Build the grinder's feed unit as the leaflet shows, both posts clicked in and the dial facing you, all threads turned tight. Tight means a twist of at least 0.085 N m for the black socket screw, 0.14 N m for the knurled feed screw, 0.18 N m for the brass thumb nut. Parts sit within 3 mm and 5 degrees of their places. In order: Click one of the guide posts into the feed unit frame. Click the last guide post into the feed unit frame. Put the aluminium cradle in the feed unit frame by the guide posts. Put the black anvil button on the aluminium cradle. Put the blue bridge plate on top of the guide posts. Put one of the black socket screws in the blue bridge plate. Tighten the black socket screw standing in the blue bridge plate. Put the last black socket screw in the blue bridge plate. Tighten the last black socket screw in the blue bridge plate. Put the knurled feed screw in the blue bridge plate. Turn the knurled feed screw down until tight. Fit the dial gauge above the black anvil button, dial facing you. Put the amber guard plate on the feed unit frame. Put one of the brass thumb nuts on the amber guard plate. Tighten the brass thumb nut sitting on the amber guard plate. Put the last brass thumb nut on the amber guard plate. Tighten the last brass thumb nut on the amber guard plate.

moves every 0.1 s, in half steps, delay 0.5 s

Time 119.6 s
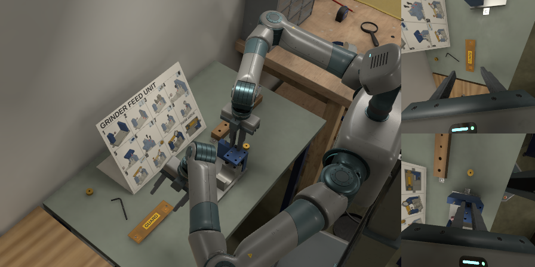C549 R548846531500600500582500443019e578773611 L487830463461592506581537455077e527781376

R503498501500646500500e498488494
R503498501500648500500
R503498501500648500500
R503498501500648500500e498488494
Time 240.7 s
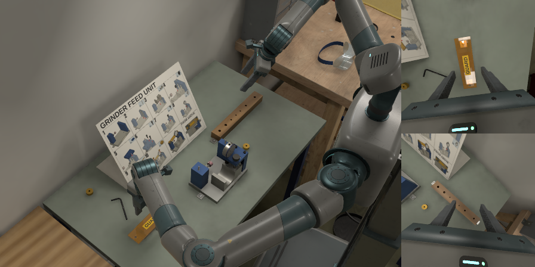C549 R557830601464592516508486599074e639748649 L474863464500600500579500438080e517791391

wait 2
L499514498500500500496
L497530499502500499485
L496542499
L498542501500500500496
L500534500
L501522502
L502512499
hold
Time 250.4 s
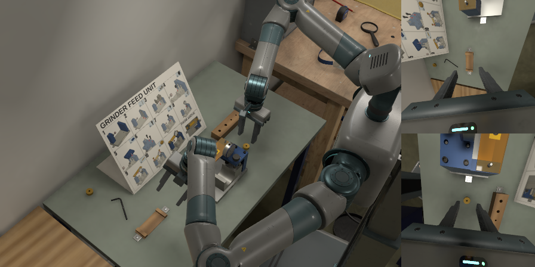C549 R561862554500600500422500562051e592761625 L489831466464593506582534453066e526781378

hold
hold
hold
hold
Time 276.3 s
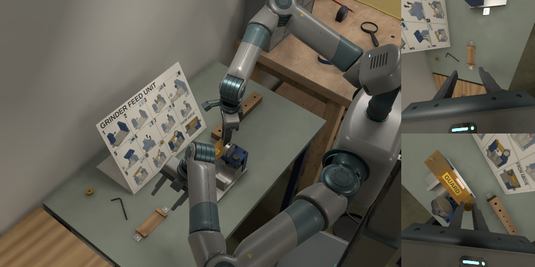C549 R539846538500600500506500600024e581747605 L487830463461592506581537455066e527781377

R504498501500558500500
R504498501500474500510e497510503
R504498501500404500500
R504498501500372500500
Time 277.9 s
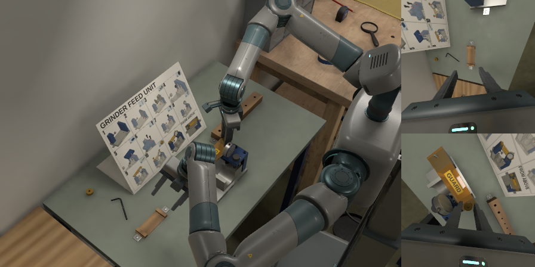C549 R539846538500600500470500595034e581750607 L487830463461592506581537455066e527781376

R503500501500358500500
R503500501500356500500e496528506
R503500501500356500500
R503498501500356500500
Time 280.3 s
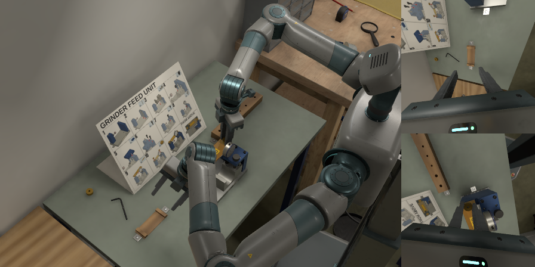C549 R539847538500600500535500406024e580766612 L487830463461592506581537455066e528781376

R503498501500616500500
R503498501500588500500
R503498503500564500500
R503498503500552500500
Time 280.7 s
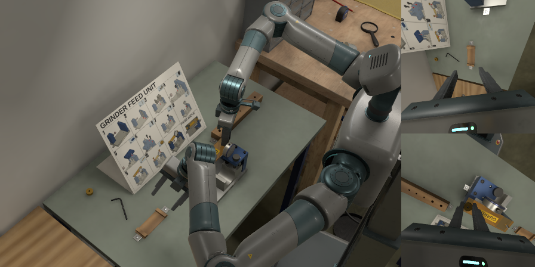C549 R539847538500600500453500412024e580763611 L487830463461592506581537455066e527781376

R503498503500548500500
R503498503500552500500e501488496
R503498503500576500500
R503498503500604500500
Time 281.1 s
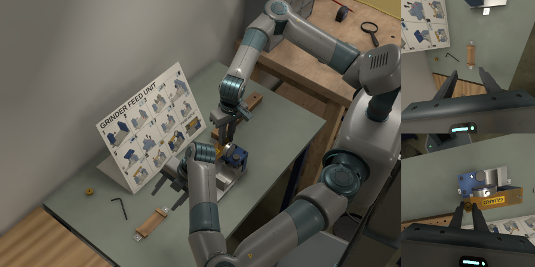C549 R539847538500600500413500451024e580761611 L487830463461592506581537455066e527781376

R503498503500628500500
R505498503500638500500
R505498503500642500500e500472487
R505498503500644500500
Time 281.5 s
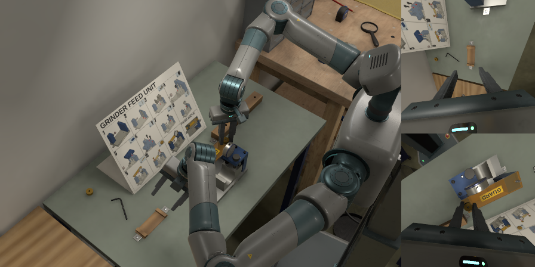C549 R539847538500600500402500481024e580759610 L487830463461592506581537455066e527781376

R505498503500644500500
R505498503500644500500
R505498503500644500500e500468481
R505498503500644500500
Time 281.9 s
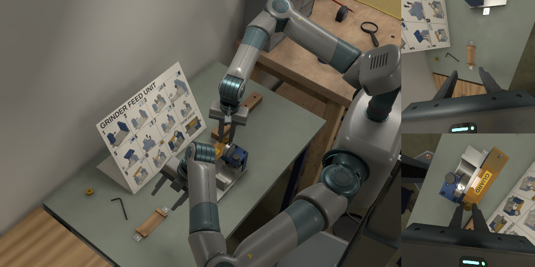C549 R539847538500600499411500545024e581755609 L487830463461592506581537455066e527781377

R505498503500644500500
R505498503500644500500
R504498501499644498500e502462474
R504498501499644498500
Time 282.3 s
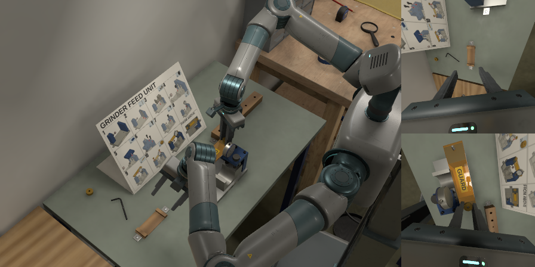C549 R539847538500600499467501595024e581750607 L487830463461592506581537455066e527781376

R504498501499644498500
R504498501500630500500
R504498501500558500500
R504498501500474500510
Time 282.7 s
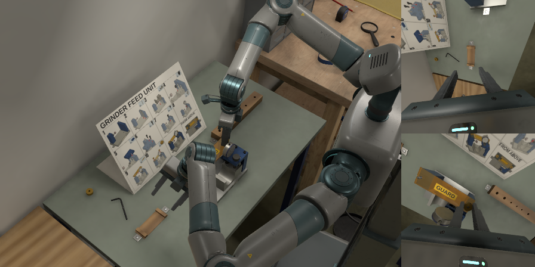C549 R539847538500600500543500590024e581745604 L487830463461592506581537455066e527781376

R504498501500404500500
R504498501500372500500
R503498501500360500500
R503498501500358500500e494540519
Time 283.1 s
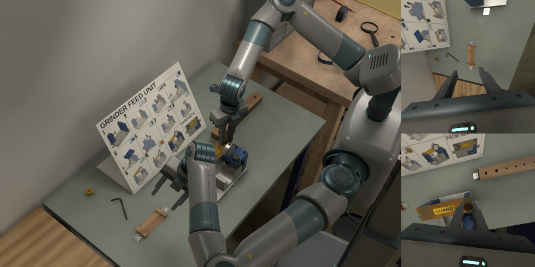C549 R539847538500600500593500538024e582739600 L487830463461592506581537455066e527781377

R502498499501356502500
R503498501501356502500
R504500501500356500500
R503498501500356500500
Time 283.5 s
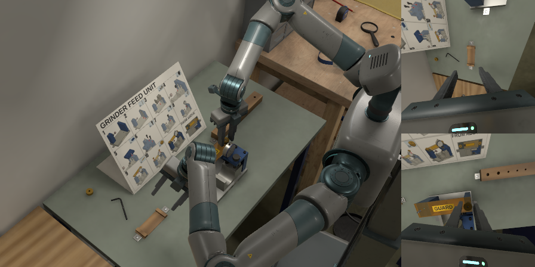C549 R539847538500600499568500573034e582744604 L487830463461592506581537455066e527781377

R503500501500356500500e496532512
R503498501500356500500
R503498501500358500500
R504498499500358500500
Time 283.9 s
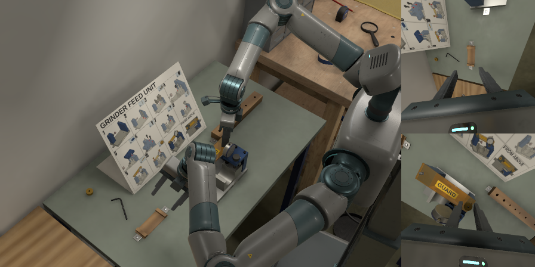C549 R539847538500600500508500600034e581748606 L487830463461592506581537455066e527781376

R503498501500356500500
R503500501498356501500e496530508
R503498501500356500500
R503498501500356500500
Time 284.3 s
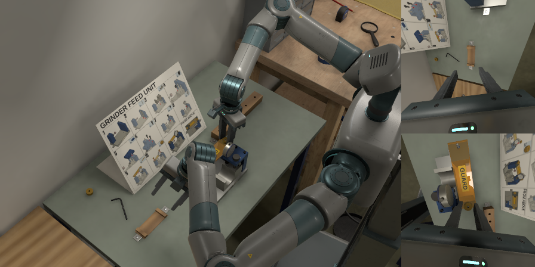C549 R539847538500600500429500570034e581754608 L487830463461592506581537455066e527781376

R504498501500356500500
R503498501500356500500e497524505
R503498501500356500500
R503500501500356500500
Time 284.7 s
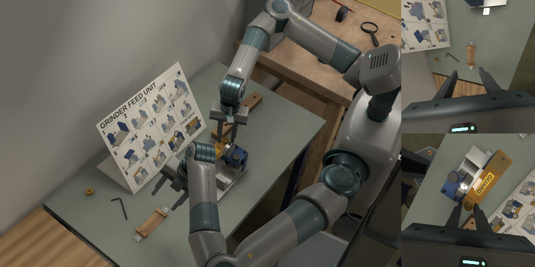C549 R539847538500600500400500500034e580759610 L487830463461592506581537455066e527781376

R502500499500356500500
R502498499500358500500e496520501
R503498501500358500500
R504498501500364500500
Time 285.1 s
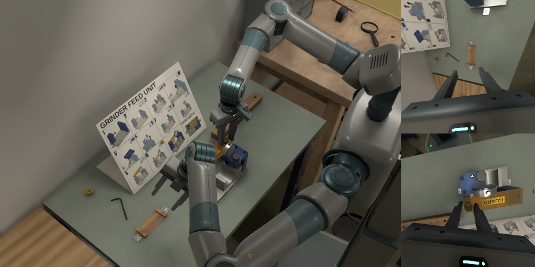C549 R539847538500600500428500430034e580762611 L487830463461592506581537455066e527781376

R504498501500398500500
hold
hold
hold
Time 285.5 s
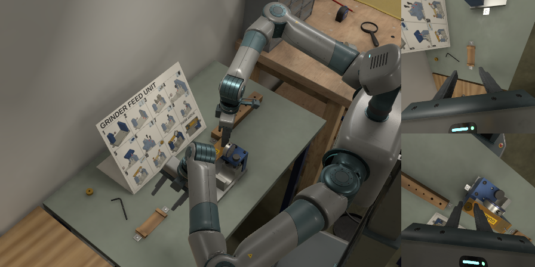C549 R539847538500600500497500400034e580766612 L487830463461592506581537455066e527781376

hold
hold
R503498501500542500466e499494496
R503498501500586500500
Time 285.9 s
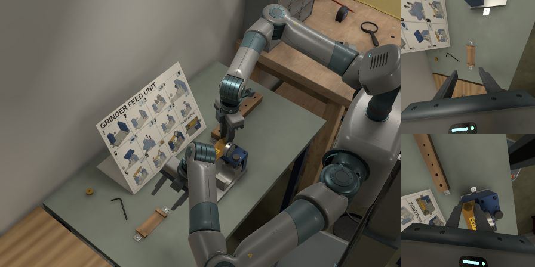C549 R539847538500600500548500412034e580767612 L487830463461592506581537455066e527781376

R503498501501622502500
R503498501501638502500e501482496
R503498501501642502500
R503498501500644500500
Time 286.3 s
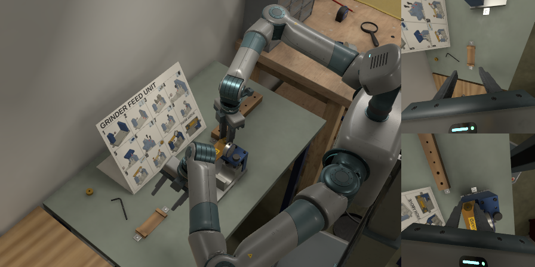C549 R539847538500600500549500413034e580767612 L487830463461592506581537455066e527781376

R503498501500644500500e500480494
R503498501500644500500
R503498501500644500500
R503498503500644500500e502476493
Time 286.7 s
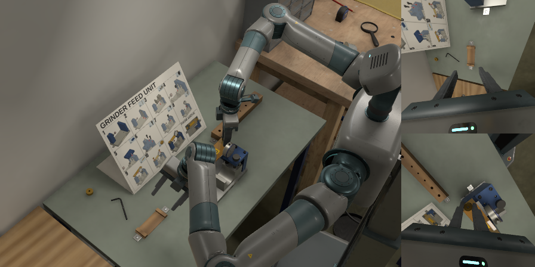C549 R539847538500600500500500400025e580766612 L487830463461592506581537455066e527781376

R503498503500644500500
R503498503500638500500
R503498503500616500500
R503498503500588500500
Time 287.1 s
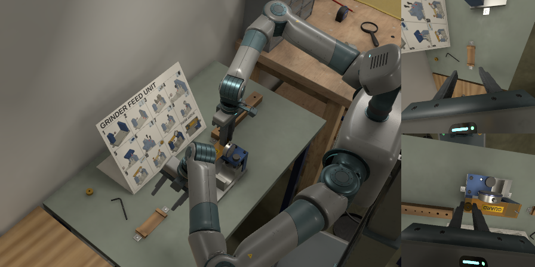C549 R539847538500600500423500436025e580761611 L487830463461592506581537455066e527781376

R505498503500564500500
R505498503500554500500
R505498503500548500500
R505498503500552500500e500486494
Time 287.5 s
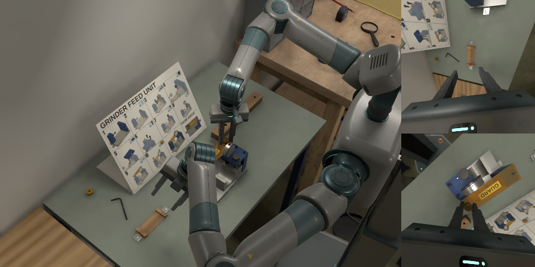C549 R539847538500600500400500507025e580758610 L487830463461592506581537455066e527781376

R505498503500576500500
R505498503500604500500
R505498503500628500500
R505498503500638500500e499474484
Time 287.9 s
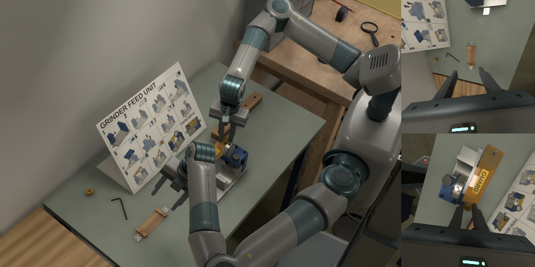C549 R539847538500600500410500543025e580756609 L487830463461592506581537455066e527781377

R505498503500642500500
R505498503500644500500
R505498503499644498500e502466480
R505498503499644498500
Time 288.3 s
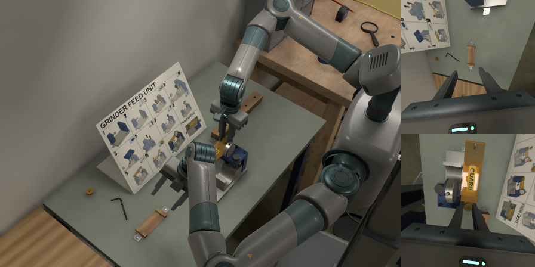C549 R539847538500600500435500576025e581753608 L487830463461592506581537455066e527781376

R504498501500644500500
R503498501500482500500
L503498501
hold
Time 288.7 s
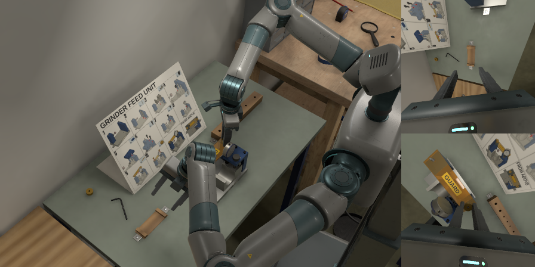C549 R539847538500600500506500600025e581748606 L487830463461592506581537455066e527781376

hold
hold
R503498501501504502500
R503498501501520502500
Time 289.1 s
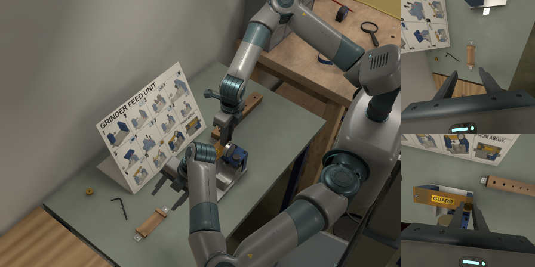C549 R539847538500600500560500580024e582744604 L487830463461592506581537455066e527781377

R503498501501534502500
R503498501501540502500
R503498501500542500500
R503498501500540500500
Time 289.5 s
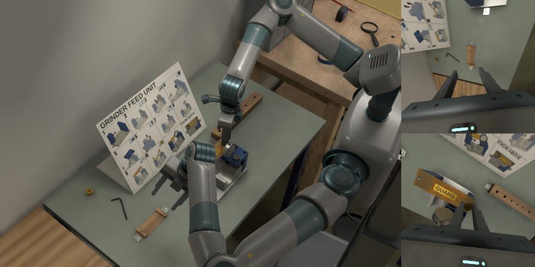C549 R539847538500600500527500596024e581748605 L487830463461592506581537455066e527781376

R503498501500530500500
hold
hold
hold
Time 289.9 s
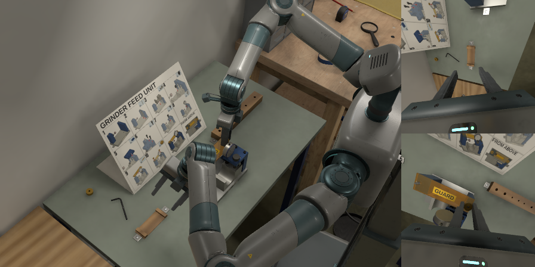C549 R539847538500600500541500591024e581746605 L487830463461592506581537455066e527781376

hold
R504498501500504500518
hold
hold
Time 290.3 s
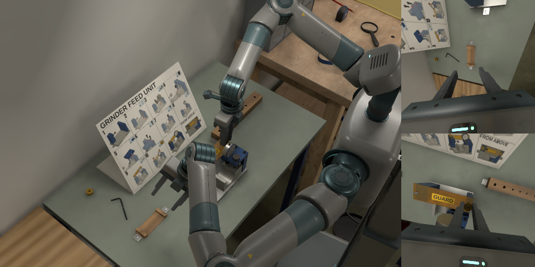C549 R539847538500600500553500585024e581746604 L487830463461592506581537455066e527781376

hold
R503494501 L501498502
R504476505501498502500 L490502508504494499500
R506454513 L473508515510486499497
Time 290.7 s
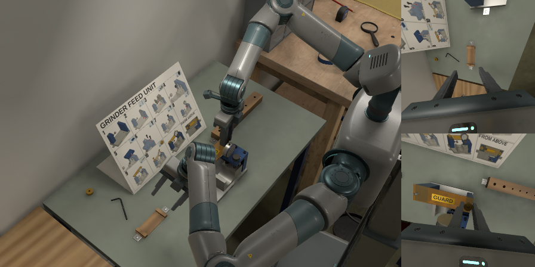C549 R539847538500600500554500584039e581745604 L487830463461592506581537455066e527781376

R514438542503490508500 L452516527516476497500
R523434575506482513503e565452554 L434522537522468497500
R534446609510474518500e585456577 L422528543526462496500
R541462630513470521500e598466591 L417530547528460495497
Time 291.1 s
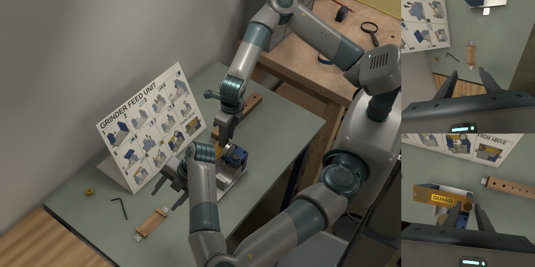C549 R539846538500600500555500584042e582745604 L487830463461592506581537455066e527781377

R545476641513466521500e607480599 L412532546530458494500
R545480645516466522500 L410532545529458492500
R545482645518466521500 L408532546529456492500
R547482645520466521504 L410532545529456492497
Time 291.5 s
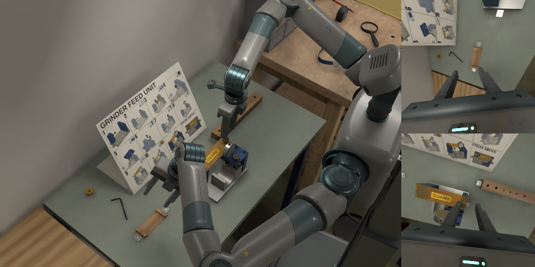C549 R542837547494600502548501588045e590738611 L478833468462592509588539472063e524783380

R546484643521466518500e630512587 L410532547529456492500
R544484637521468518500e632516578 L410532547530458490500
R539484618518474515500 L410530547530458490500
R532486595515480514500 L408530548530458490497
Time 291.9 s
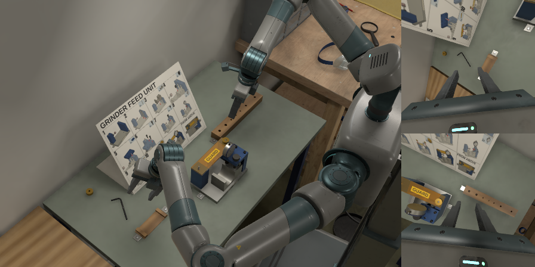C549 R548833569481598508531499595045e608735627 L463839475464592515593537498060e520786386

R522490566511486509500 L408530546528456489500
R515494546508490506500 L408532546528456489500e469522572
R508496525 L408532546529458486500
L410534545529458486497
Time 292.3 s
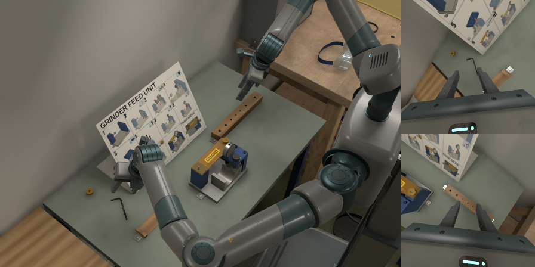C549 R554831589470595513516492598049e624737638 L451844481465591520593530522057e517789392

L413544544527460487500
L419556542525462487500
L439564533518470492500
L461564522513480494500
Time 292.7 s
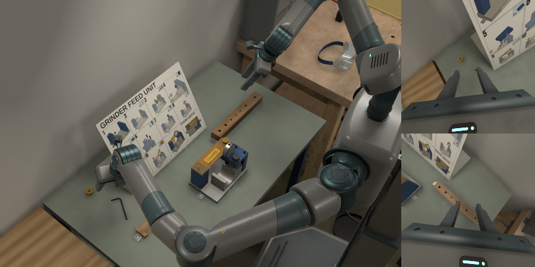C549 R557830599464592516509487599049e638740645 L436849488466590526586519547054e512793402

L482550510
L493534504
hold
hold
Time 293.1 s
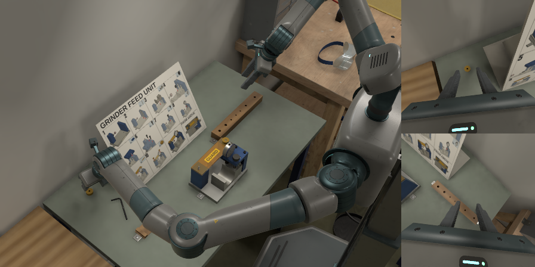C549 R557830600464592516508486599049e640740646 L423856495468589532575504566051e508797414

hold
hold
hold
hold
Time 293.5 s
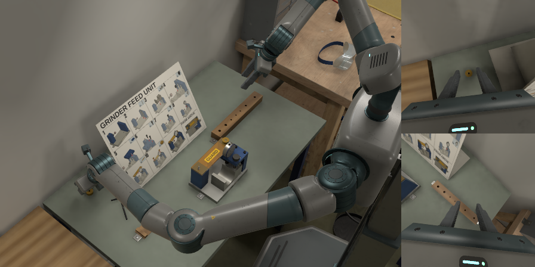C549 R557830600464592516508486599049e640740645 L419865497468588534571499570051e507802420

hold
L503498497
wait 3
L504510501500500500496
L504524501500500500488
L504534501
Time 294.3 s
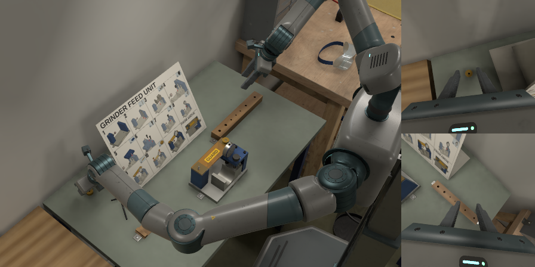C549 R557830600464592516508486599049e640740645 L419865497467588534571500570051e507802420

L504534501501500502497
L504526501
L504516501
L504508501
hold
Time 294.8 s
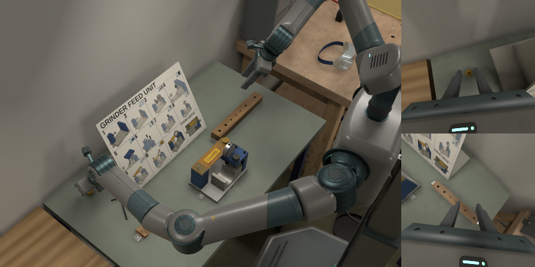C549 R558830600464592516508486599049e639740645 L419867497467588534571499570039e507803420

L503500501
L502498499500500500464
L502498499
hold
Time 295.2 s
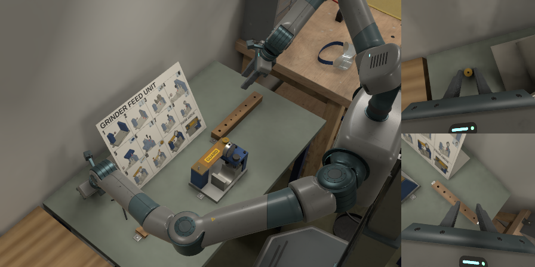C549 R557830600464592516508486599049e640740645 L419872497467588534571500570036e508806420

hold
hold
hold
L502474499
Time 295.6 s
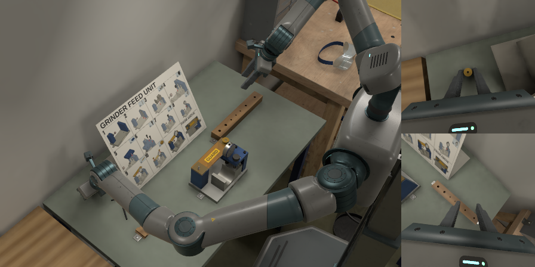C549 R557830600464592516508486599049e640740645 L419872497467588534571500570024e508806420

L504448499
L506410500
L515382501
L535368503498504501500
L561370507497508499500
L594392511497512499500
L622416512499514498500
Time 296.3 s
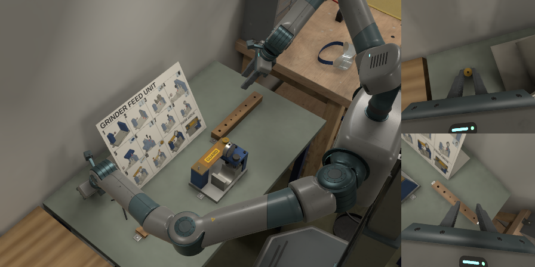C549 R557830600464592516508486599049e639740645 L419869497467588534571500570024e507803419

L642442514499516498500e521476436
L652462514501518497500e523486437
L658472517501520497500e521486444
L660478518501520497500
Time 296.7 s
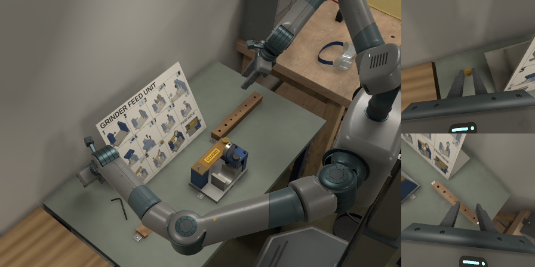C549 R557830600464592516508486599049e640740645 L424849498467588534572501569024e508795414

L660480518499520498500
L659480516499520496500
L659480516499520498500
L659480516501520497500
